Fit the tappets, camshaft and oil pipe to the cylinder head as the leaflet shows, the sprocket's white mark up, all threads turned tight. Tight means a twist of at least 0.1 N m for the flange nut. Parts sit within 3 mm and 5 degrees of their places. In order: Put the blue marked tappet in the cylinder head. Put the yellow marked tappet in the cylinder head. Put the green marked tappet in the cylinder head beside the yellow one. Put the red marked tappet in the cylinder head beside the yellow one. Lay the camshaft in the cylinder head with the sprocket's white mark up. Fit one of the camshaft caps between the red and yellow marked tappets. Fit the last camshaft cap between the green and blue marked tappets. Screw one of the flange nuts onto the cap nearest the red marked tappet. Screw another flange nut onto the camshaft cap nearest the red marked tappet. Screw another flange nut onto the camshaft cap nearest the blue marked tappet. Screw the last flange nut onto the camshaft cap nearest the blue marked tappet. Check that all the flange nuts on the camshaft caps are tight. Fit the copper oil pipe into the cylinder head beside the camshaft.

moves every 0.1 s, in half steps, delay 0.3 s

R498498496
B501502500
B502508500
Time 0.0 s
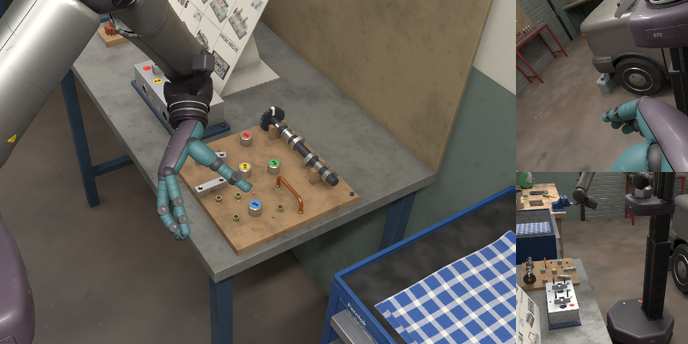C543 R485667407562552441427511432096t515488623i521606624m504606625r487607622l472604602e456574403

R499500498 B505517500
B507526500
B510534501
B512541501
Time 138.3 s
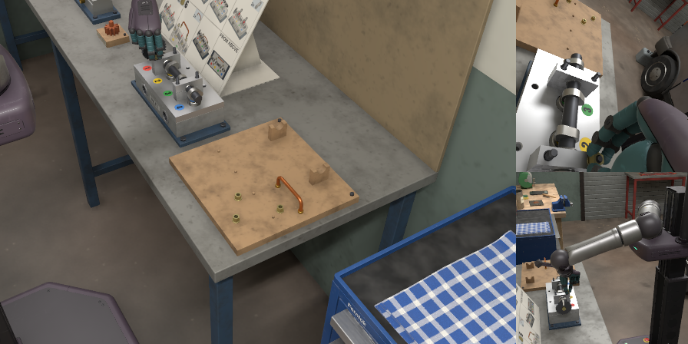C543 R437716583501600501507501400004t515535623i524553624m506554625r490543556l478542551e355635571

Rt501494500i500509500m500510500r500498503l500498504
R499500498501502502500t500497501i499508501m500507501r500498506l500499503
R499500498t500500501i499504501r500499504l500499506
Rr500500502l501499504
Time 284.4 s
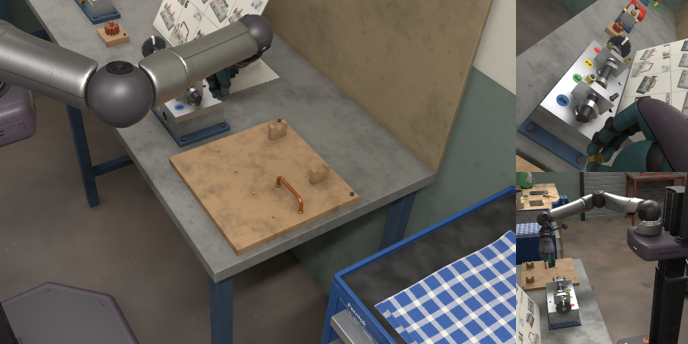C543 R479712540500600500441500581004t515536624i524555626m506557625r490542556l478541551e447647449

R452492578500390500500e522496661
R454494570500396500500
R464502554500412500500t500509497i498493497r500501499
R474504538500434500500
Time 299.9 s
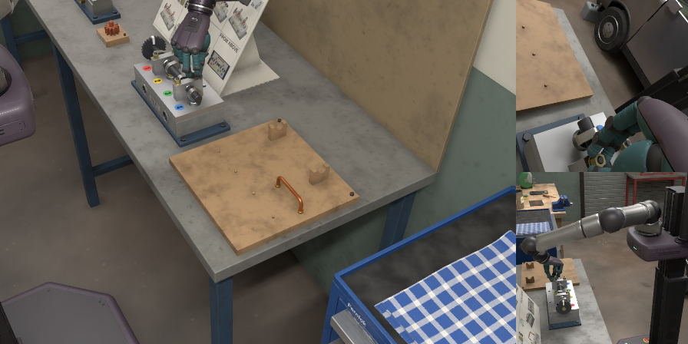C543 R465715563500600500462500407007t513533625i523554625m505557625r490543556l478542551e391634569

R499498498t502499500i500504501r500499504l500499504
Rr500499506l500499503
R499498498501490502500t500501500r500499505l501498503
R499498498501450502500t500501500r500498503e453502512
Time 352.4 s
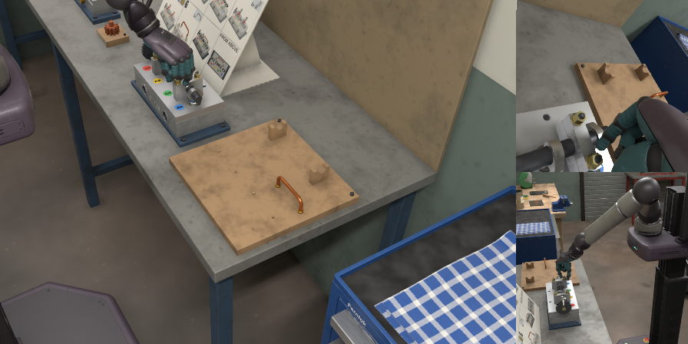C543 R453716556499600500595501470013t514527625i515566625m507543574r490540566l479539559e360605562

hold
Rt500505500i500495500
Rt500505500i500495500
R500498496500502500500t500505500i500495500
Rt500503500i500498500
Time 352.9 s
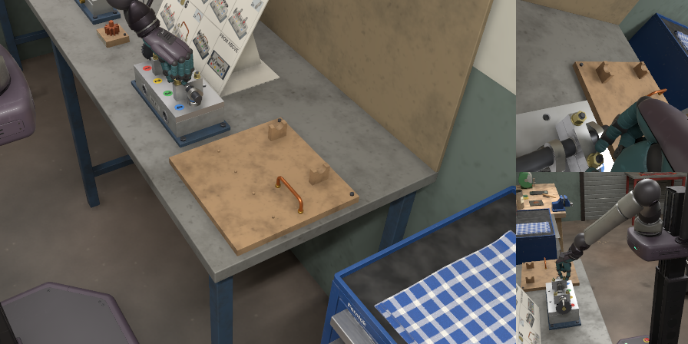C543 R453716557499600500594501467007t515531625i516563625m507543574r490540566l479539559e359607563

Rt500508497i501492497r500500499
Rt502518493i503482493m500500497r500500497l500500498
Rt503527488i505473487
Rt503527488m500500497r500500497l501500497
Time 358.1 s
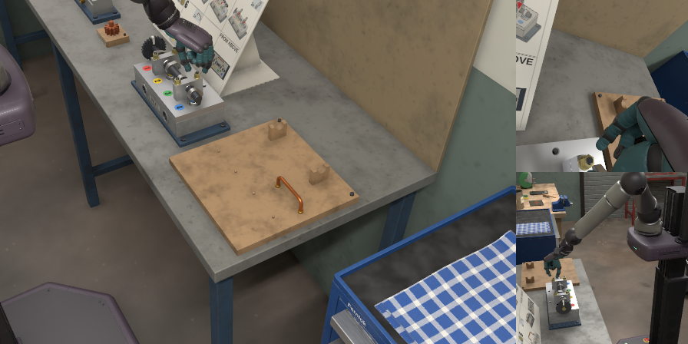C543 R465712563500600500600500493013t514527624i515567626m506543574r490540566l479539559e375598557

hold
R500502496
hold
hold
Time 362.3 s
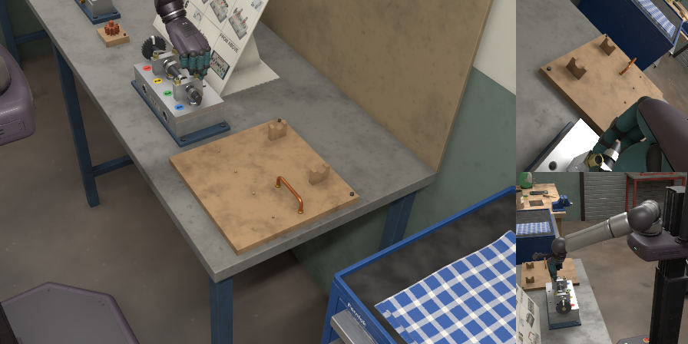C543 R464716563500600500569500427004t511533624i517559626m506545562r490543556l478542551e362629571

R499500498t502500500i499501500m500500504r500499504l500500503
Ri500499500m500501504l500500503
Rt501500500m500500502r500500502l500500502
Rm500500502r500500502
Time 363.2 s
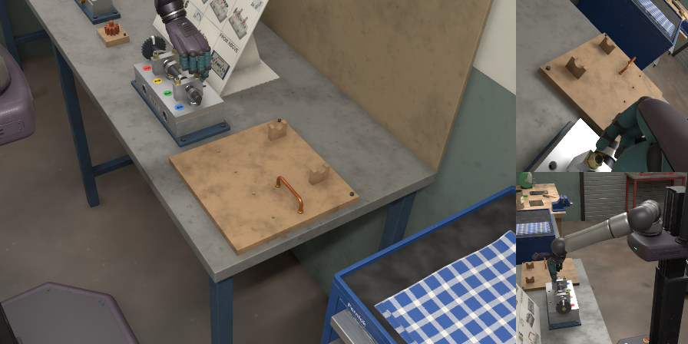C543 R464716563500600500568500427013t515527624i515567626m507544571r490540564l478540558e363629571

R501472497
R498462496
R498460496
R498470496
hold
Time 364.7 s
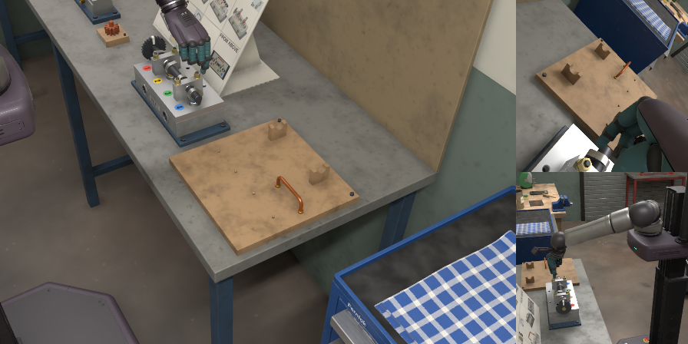C543 R464709563500600500568500427022t515521625i515575627m506543582r490540566l478539560e362625570

Rm501516500
hold
hold
hold
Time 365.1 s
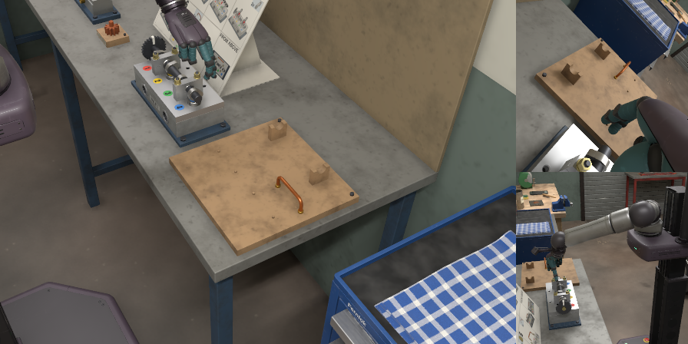C543 R464709563500600500568500427096t515489623i522604625m506600626r490540566l478539560e362625570

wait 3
R506488486498490496500t500504501i500498501m500498500
R517478471495478494500t500516502i500483502m500488500
R537480439492460488500t500516501
R557492409489446483500t500512500i500488500m500489500
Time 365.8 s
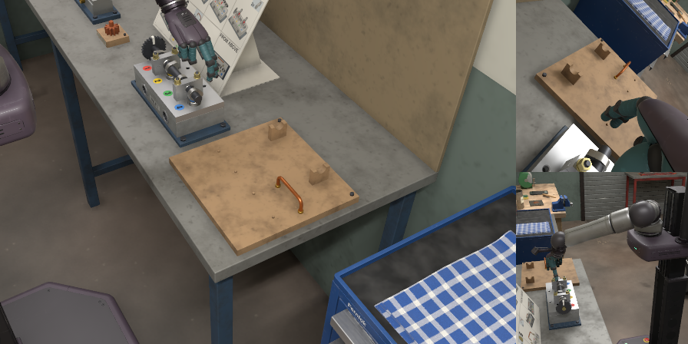C543 R464709563500600500568500427096t515488623i524605624m506606626r490540566l478539560e362625570

R574510383488438479500t500509500i500490500m500489500
R583524367487434478500t500513500i500489500m500489500
R587532361488436477500t500513500i500489500m500488500
R586534359490436476500t500510500i500488500m500488500
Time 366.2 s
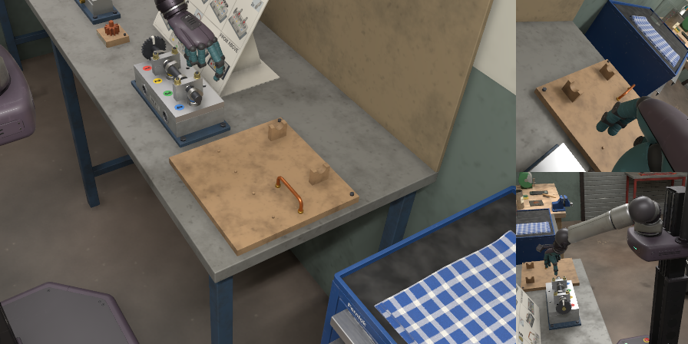C543 R471707555506600496581493442070t515506625i524588626m506593626r490540566l478539560e362621569

R585534362494438474500t500509500i500488500m500488500e728416384
R583532365496438473500t500509500i500494500m500488500e729450368
R584534369500436473500t500501499i500497499m500498499e719494362
R583538367503434474500t501510497i499493498m500495498r500500498l501500498e709532358
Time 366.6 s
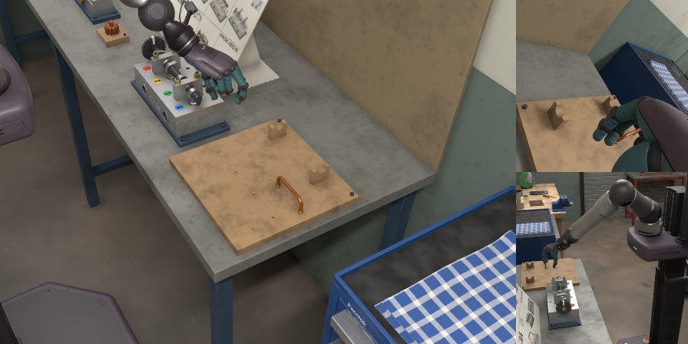C543 R485713534519598494594480473040t515520625i524573626m506577626r490540566l478539560e383608563

R586542363507434474500t501502499i500498499m500498499r500500499l501500500e697566353
R584546360508434476500t501512498i500495499m500493499r500500499l501500499e680592346
R581548362511436477500t502519495i499492498m500490497r500500497l500500498e658614346
R576550366512438479500t502522492i499489497m500489496l501500497
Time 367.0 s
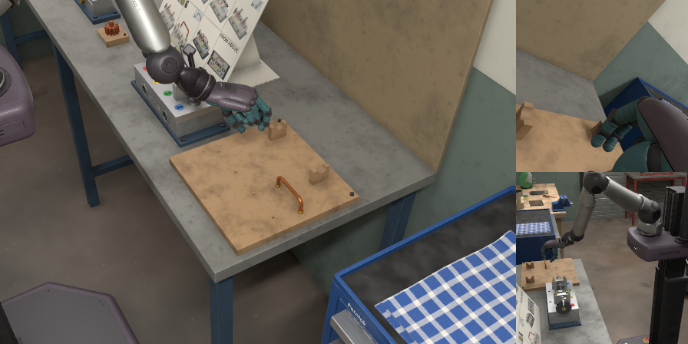C543 R497717516532595499595468502027t515526624i523566625m506570625r490540566l478539559e417604544

R560548387510446484500t499490503i501506502m500504502r500500502l500500502
R542544414509458487500r500500502l500500502
R521532447505472493500r500500502
R509518473r500500501l500500501
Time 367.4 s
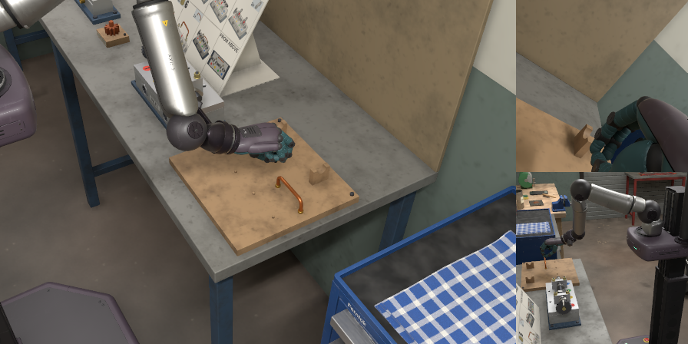C543 R513724495542589517583455534000t517546618i523557623m506558621r490540563l479539557e442618522

hold
Rt500499500
hold
hold
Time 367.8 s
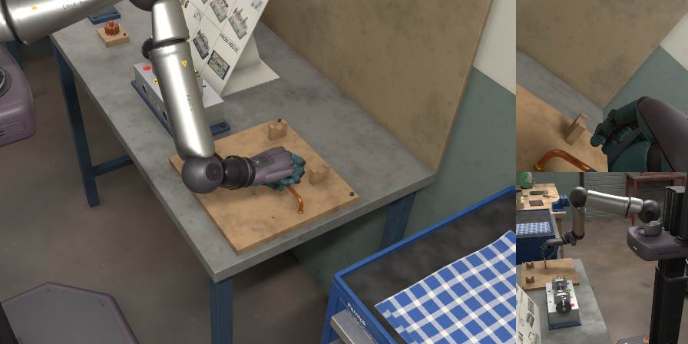C543 R517729486542587526575450544023t515528624i524566626m506566625r490540566l479539559e451630508

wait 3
R496498502
hold
hold
R498498501
hold
hold
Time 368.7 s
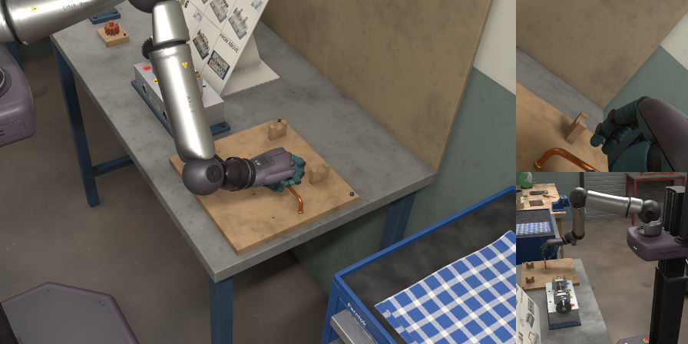C543 R517729486542587526574450545024t515528624i524566626m506566625r490540566l479539560e451631507

R504508503
R509520504
R510530506
R507532505
R504524503
hold
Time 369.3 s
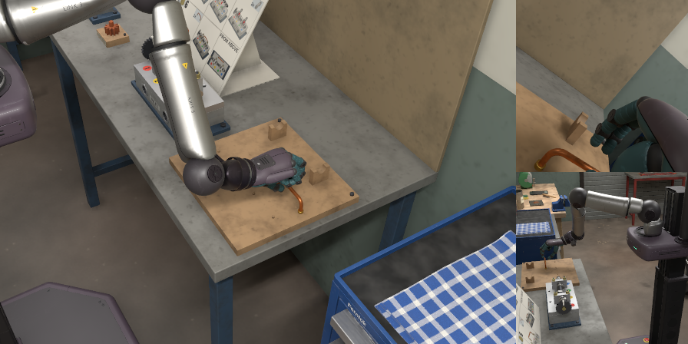C543 R518730487542587526574450545024t515528624i524566626m506566625r490540566l479539560e451632507

hold
Rt500505500i500494500m500495500
hold
Rt500505500i500494500m500495500
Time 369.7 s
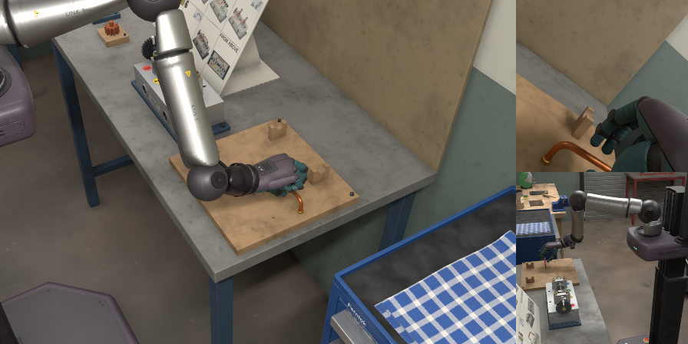C543 R519735487542587526574450545024t515528624i524566626m506566625r490540566l479539560e452635506

Rt500505500i500494500m500495500
Rt500504500i500494500m500495500
Rt500505500i500493500m500495500
Rt500505500i499493499m500495500
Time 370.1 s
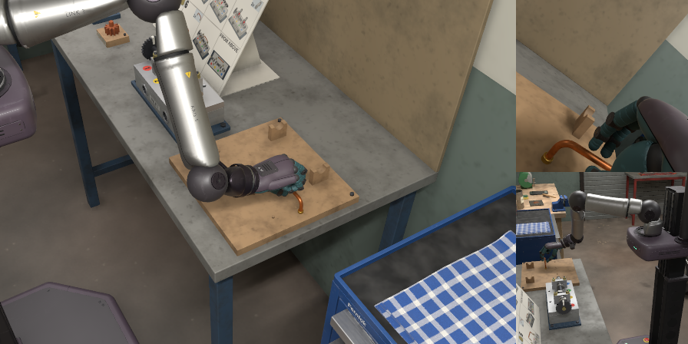C543 R519735487542587526574450545014t515532624i524561626m506562625r490540566l479539560e452635506

Rt500500499i499498499m500495500
Rt500505498i499495498m500499499
Rt501510497i499494498m500498498r500500498l500500498
R498498501t501512497r500500497l501500497
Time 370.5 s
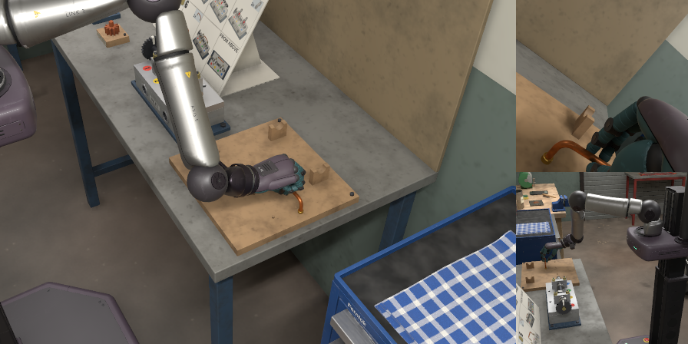C543 R519735487542587526574450545005t515536625i525555627m506556626r490540566l479539560e452635506

R498488501t501510497i498494498m500497498r500500497
R498480501m500496498r500500497l501501497
R499470498r500500497
R499468498r500500497l500500498
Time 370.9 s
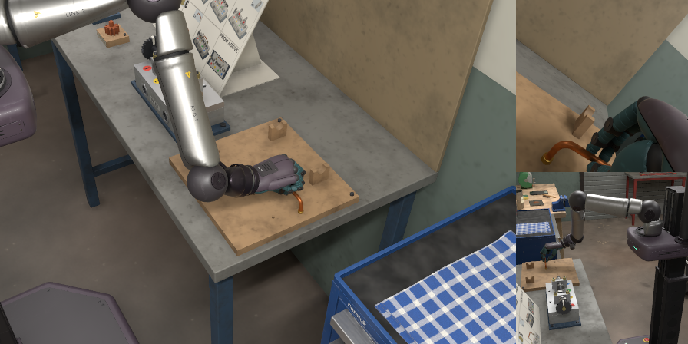C543 R519735487542587526574450545004t515536625i525555626m506556625r490540564l479539558e452635506

R499466498r500500497l500500498
R497470499
R497478499r500501498l500501498
hold
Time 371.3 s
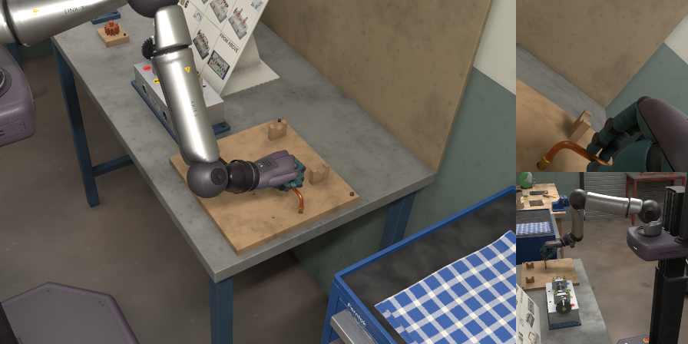C543 R519732488542587526574450545004t515536624i524555626m506556625r490540561l479540555e452633507

hold
Rr499501499l500501499
hold
hold
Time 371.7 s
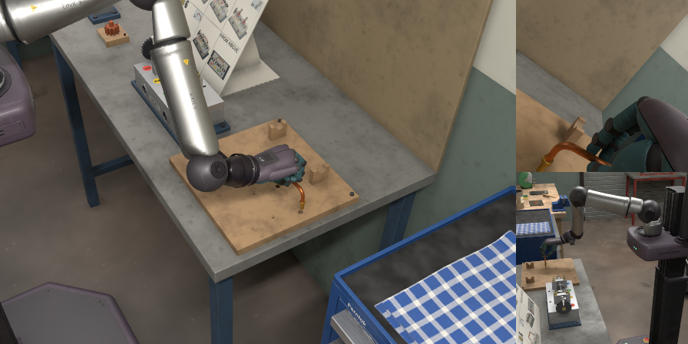C543 R519728487542587526574450545004t515536624i524555626m506556625r490540558l479540553e451630507

R492482511r500501499l500501499
R483464524
R465448555e471448550
R446442585501500502500e457434571
R430442611
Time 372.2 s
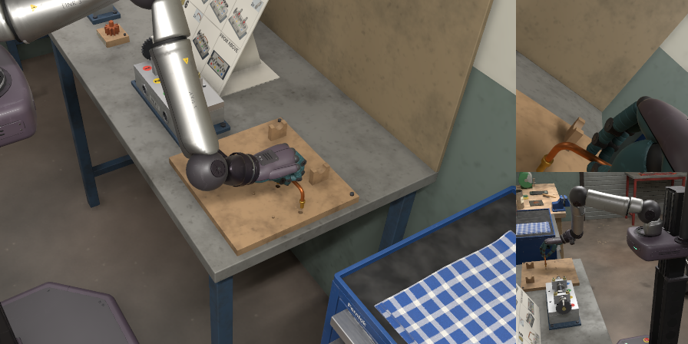C543 R519727488542587526574450545004t515536624i524554626m506556625r490542557l478542551e451629507

R420446627
R415450634501500502500
R412454638e415424585
R410456638502500504500e406426580
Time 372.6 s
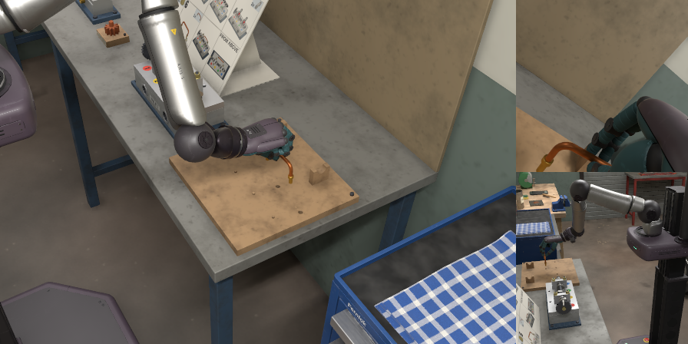C543 R513720498542587526575451544004t515536624i524554626m506556625r490542556l478542551e445620516

R410458638e399430575
R410458638e394430566
R410460638500500504500e388432558
R410460638e385434551
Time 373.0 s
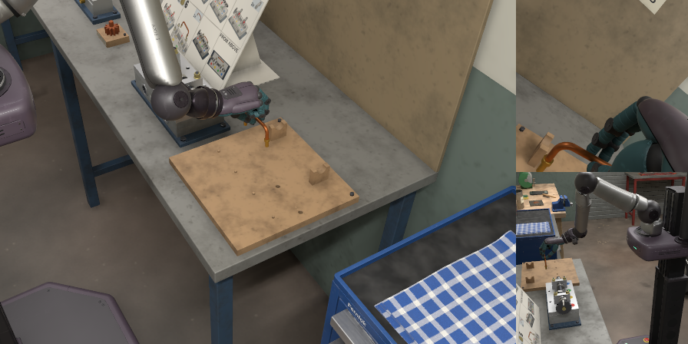C543 R498712521541587526575451544004t515536624i524554626m506556625r490542556l478542551e433608529

R410460638e381440544
R410464638e380448537
R410468638502500504500e383458534
R411484640
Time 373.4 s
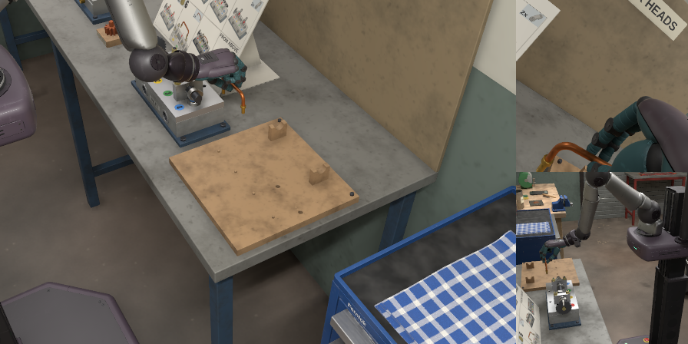C543 R486706540540588526576452544004t515536624i524554626m506556625r490542556l478542551e416597539

R414502637502500504500
R424536621
R436566596502500504500
R459576561
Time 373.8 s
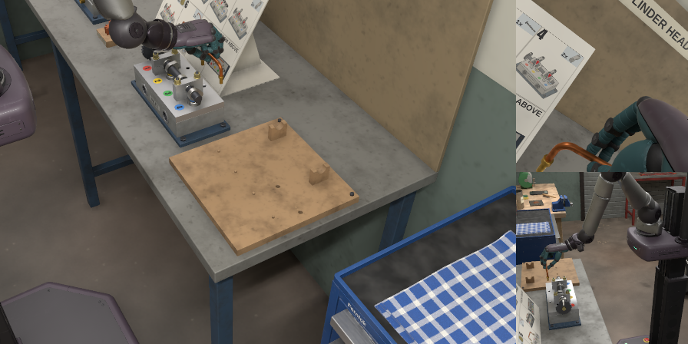C543 R473701562539588527577453544004t515536624i524554626m506556625r490542556l478542551e398590544

R478570531
R489546510
R496526500
hold
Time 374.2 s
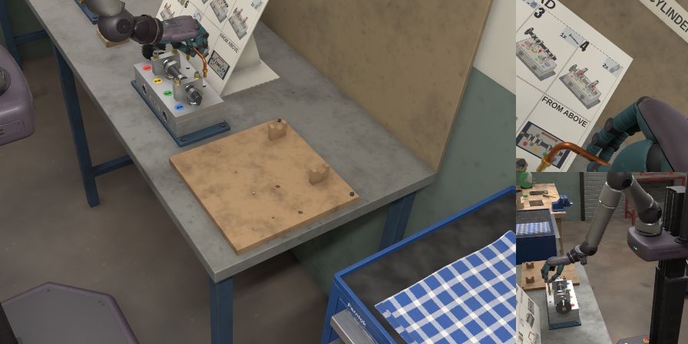C543 R462710579537589527578454543004t515536624i524554626m506556625r490542556l478542551e389596553

hold
hold
hold
hold
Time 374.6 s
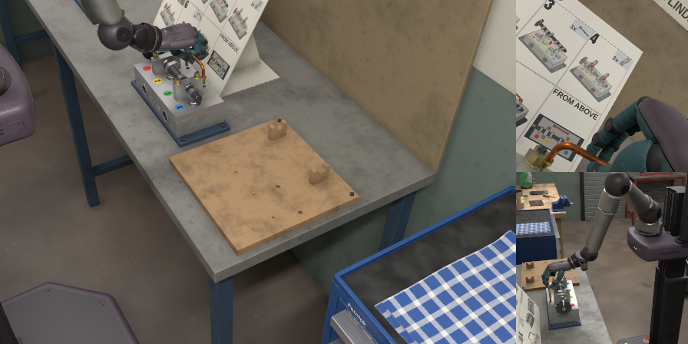C543 R461715580537589527578454543004t515536624i524554626m506556625r490542556l478542551e390601557

hold
R500498496
hold
R502498495
Rt502509497i499495498r500501499
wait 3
R498504496496500502500
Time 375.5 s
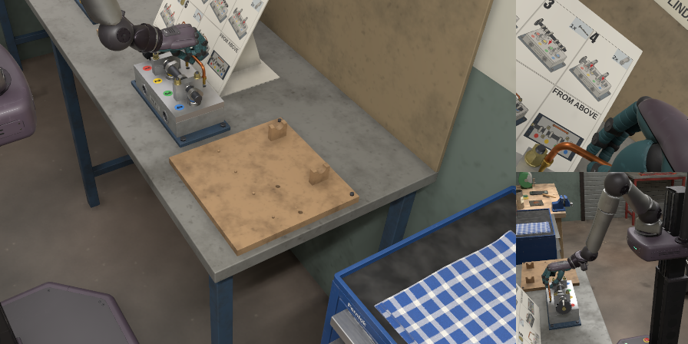C543 R462715580537589527578454543004t515536624i524554626m506556625r490543556l478542551e390601557

R496510497497500504500
R497514499497500504500
R499518498
R499520498e500520513
R498522496
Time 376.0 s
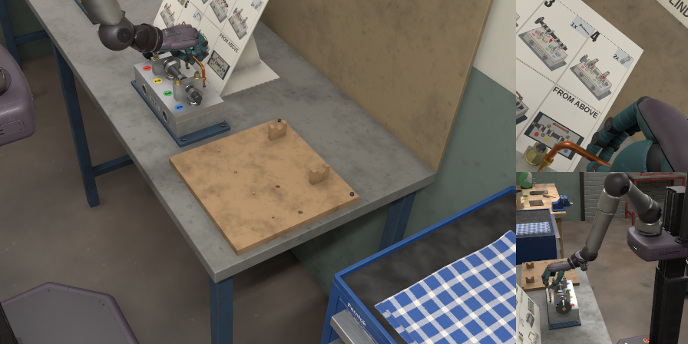C543 R462716580537589526578455544004t515536624i524555626m506556625r490543556l478542551e390601557

hold
Rt500504499i499496499
hold
hold
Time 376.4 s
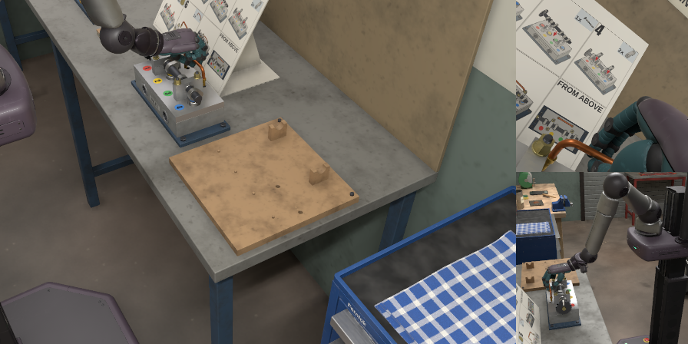C543 R461718580535590526579456544000t516540623i524553625m506554624r490543556l478542551e391604558

Rt500504499
hold
R499500498
Rt500500499i500500499m500502500r500499502l501499502
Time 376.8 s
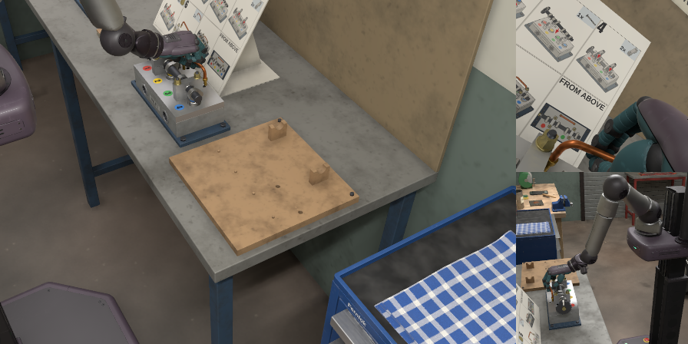C543 R461720580536590526578456544000t516542623i523551625m506552624r490543556l478542551e391605559

Rt500494501i500506500m500507501r500499504l500499503
Rt500489502i502512501m500510502r500498508l501498507
Ri500510501r500499505l500499504
hold
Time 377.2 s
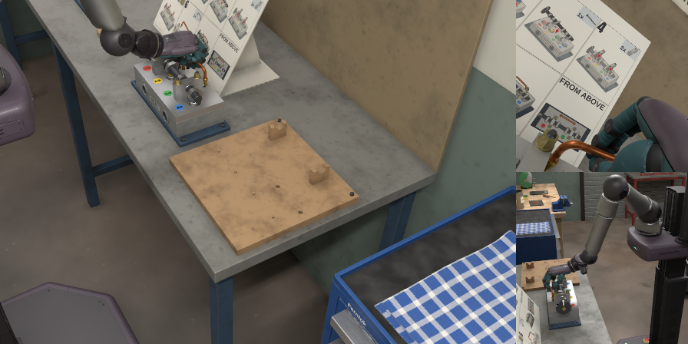C543 R461720580536590526579456544000t515542623i524551625m506553624r490542556l478542551e391605559

Rm500501500r500500502l500500502
hold
Rr500500502
Rr500500502
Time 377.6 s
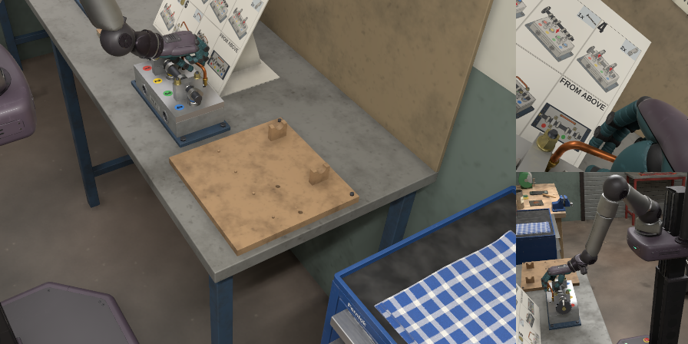C543 R461720580536590526578456544015t515532625i524562626m506562626r490541563l478540557e391605559

Rl500499501
hold
Rl501499501
hold
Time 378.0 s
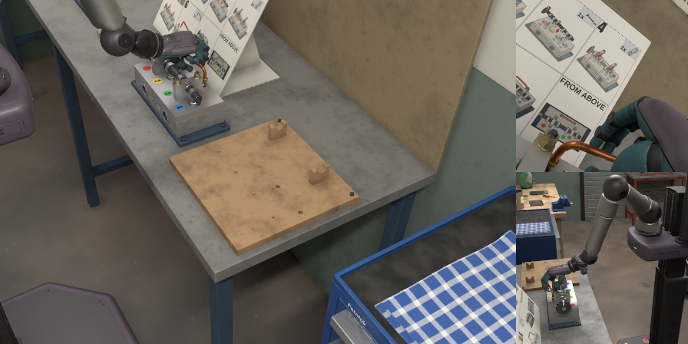C543 R461720580536590526579456544016t515531625i524563626m506563625r490541565l478540559e391605559

hold
hold
R500494496497492499500t500497500i500503500m500503500
R499488494496484497500
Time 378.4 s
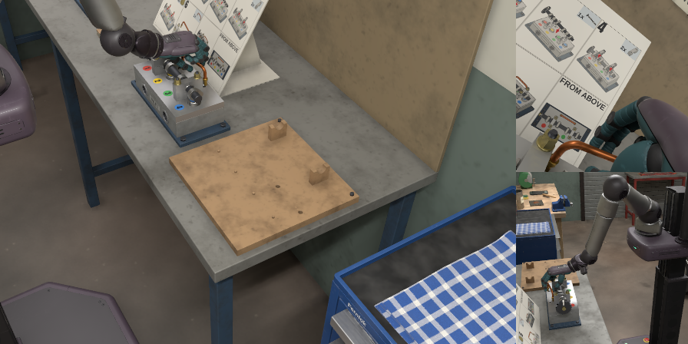C543 R461720580536590526579456544016t515531625i524563626m506563625r490541566l479539560e391605559

R499484494496476497500
R498482492496474497500
R498482492496474497500
R498484492496476496500
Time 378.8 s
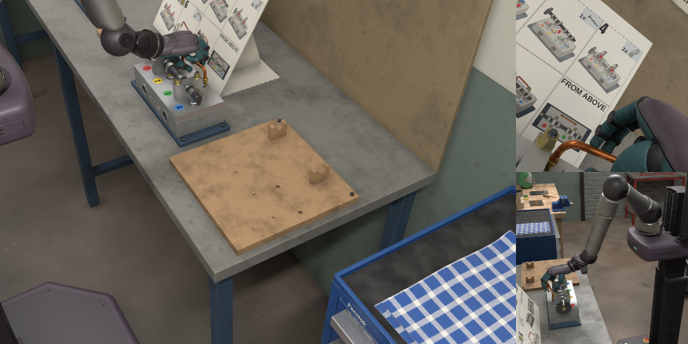C543 R461720580535590526577456547021t515529625i524565626m506565625r490541566l479539560e391605558

R497488495496482497500
hold
hold
hold
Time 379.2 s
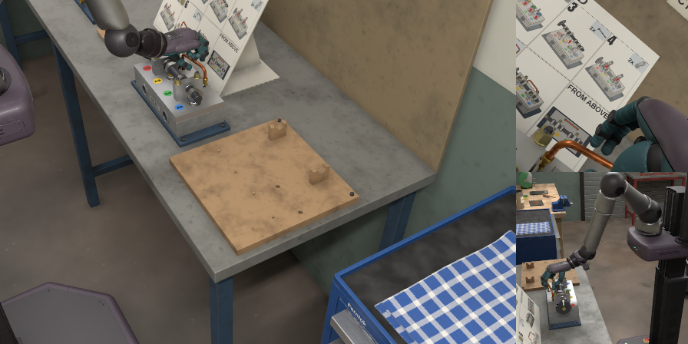C543 R461717579533590529569456557022t515528625i524566626m506565625r490541566l479539560e395602556

hold
hold
hold
Rt500507500i500494500m500495500
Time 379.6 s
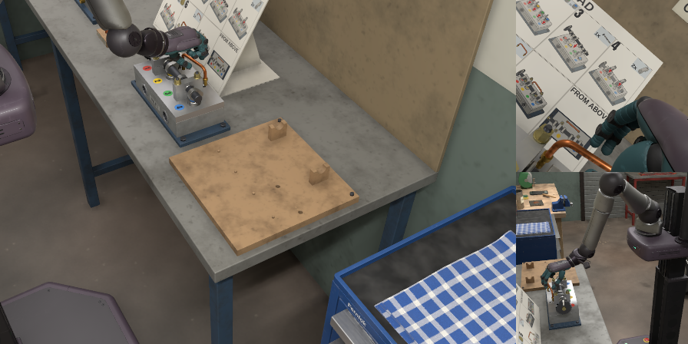C543 R461717579532590529566456561022t515528625i524566626m506565625r490541566l479539560e396602555

hold
Rt500507500i500493500m500495500
Rt500506500i500493500m500495500
Rt500506500i500493500m500495500
Ri500496499m500494499
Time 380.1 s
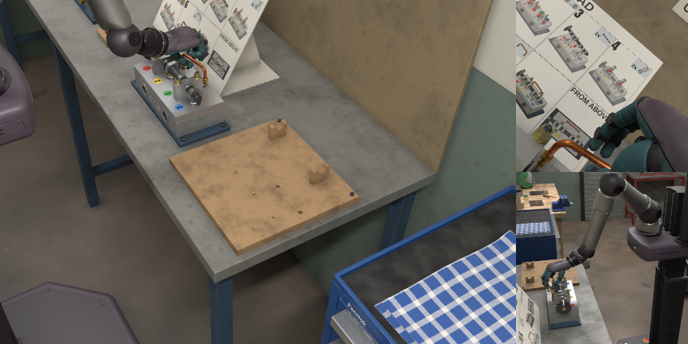C543 R461717579532590529566456561013t515533625i524561626m506562626r490541566l479539560e396602555

Rt500504499i499496499m500499500
Rt500509497i499495498m500498499r500500499l500500499
Rt501514495i498493497m500496497r500500497l500500497
Rt501515495i498491497m500494497
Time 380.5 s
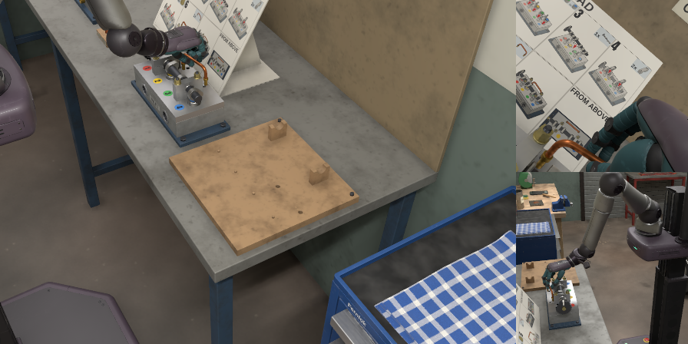C543 R461716579532590529566456561005t515536626i524556626m506556626r490541566l479539560e396602555

R499496498r500500497l501500497
R499490498r500500497l501501497
R501490497500506500500r500500497
R502492499500516500500
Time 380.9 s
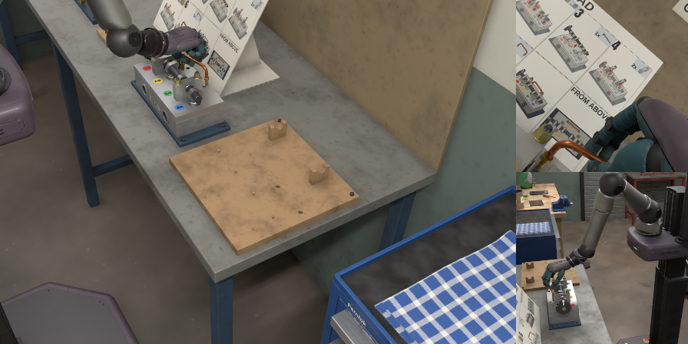C543 R461717579532590529566457561003t515538625i524556626m507557625r490541564l479539557e396602555

R503494501499526503500r500500497l500500498
R502496504499532503500
R502498504499528503500
R500498500499520503500t503515495r500501498l500501498
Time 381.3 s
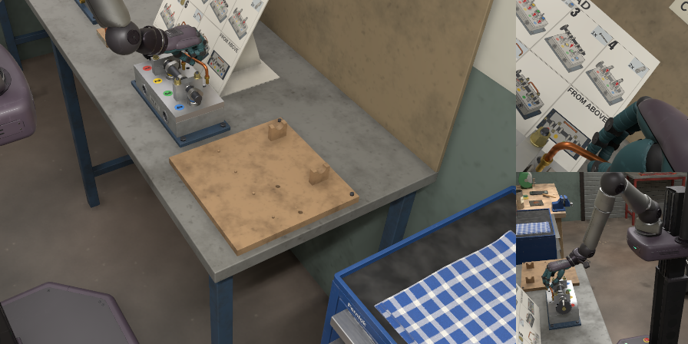C543 R461716579533590528568457559003t515538625i524555626m507557625r490540560l479540554e394601555

hold
hold
R501498497m499494497r499501499l500501499
hold
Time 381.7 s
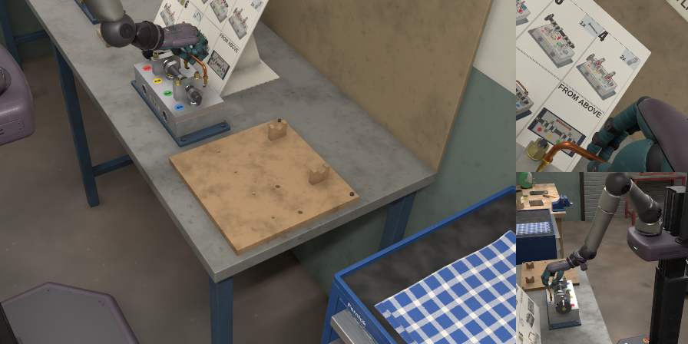C543 R461716580535591522577458549003t515538625i524555626m507557625r490541557l479540552e389600556

hold
R498500496504506503500
R498502496506512504500
hold
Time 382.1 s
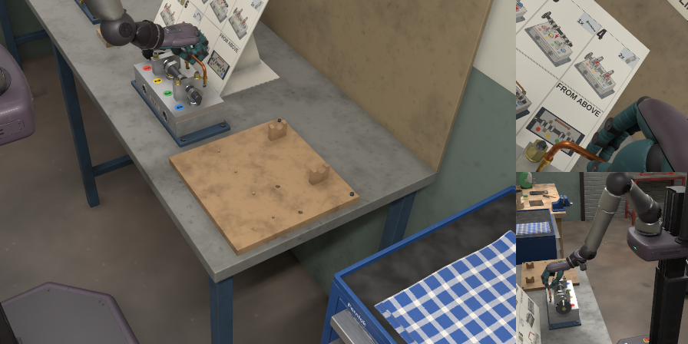C543 R462715580535591522578458548003t515538625i524555626m506557625r490542556l478542551e388600557

R498502496
hold
hold
R499500498
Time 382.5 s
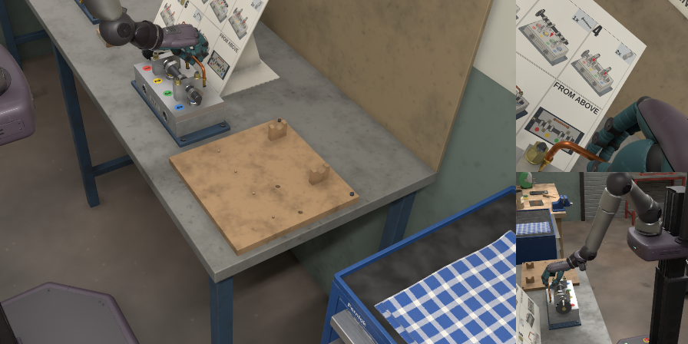C543 R462716580535591522580459543003t515538625i524555626m506557625r490542556l478542551e388600557

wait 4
R500500496
R500502496
hold
R499502498
R499504498
